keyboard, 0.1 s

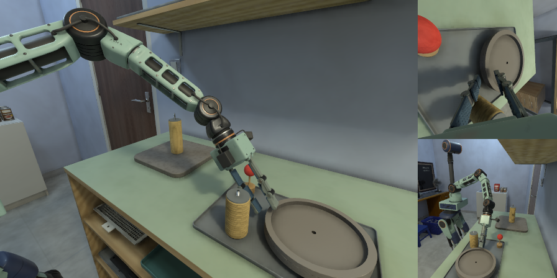R 138 327 406, 51 78 -37, 64 -63 -44, 40. Base. Camera 1232, 0 35 94, 100 1 0

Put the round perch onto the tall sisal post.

> d4 f6 s2
